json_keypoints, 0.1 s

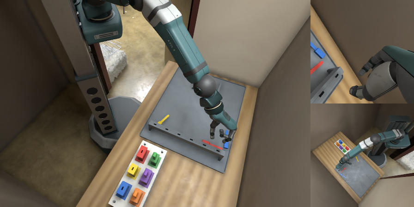R 346 -703 168, -24 -26 -94, 74 -68 0, 17, tips 15 25 125, 15 70 126, 7 44 74. Base. Camera 6 -902 828, 20 55 -81, 94 -35 0
{"arm": {"points": [374.5, -671.6, 280.7, 332.7, -690.1, 168.2, 359.8, -715.1, 168.3], "thumb": [15.2, 24.7, 124.9], "index": [15.4, 69.6, 125.8], "middle": [6.6, 43.6, 74.1]}, "base": [0.0, 0.0, 0.000]}

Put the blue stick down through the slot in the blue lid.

{"arm": {"points": [438.8, -666.4, 277.5, 400.2, -686.2, 164.1, 428.4, -709.1, 164.4], "thumb": [15.3, 24.6, 124.8], "index": [15.3, 69.7, 125.8], "middle": [6.5, 43.5, 73.6]}}
